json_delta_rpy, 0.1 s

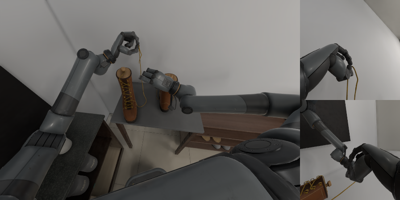R 506 -92 336, 81 56 -16, -23 56 79, 1, tips 18 34 108, 25 59 109, 6 44 75, -13 40 67. L 626 -107 439, -4 -98 -18, -52 17 -84, 0, tips 16 -38 109, 24 -50 108, 6 -44 65, -13 -42 58. Base. Camera 125 -21 628, 62 -17 -76, -27 -96 0

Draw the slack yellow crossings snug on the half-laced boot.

{"right": {"position": {"x": 5.3, "y": 6.9, "z": -12.8}, "rotation": {"roll": 2.7, "pitch": 1.5, "yaw": -2.8}}, "left": {"position": {"x": 1.6, "y": 5.5, "z": -10.8}}}
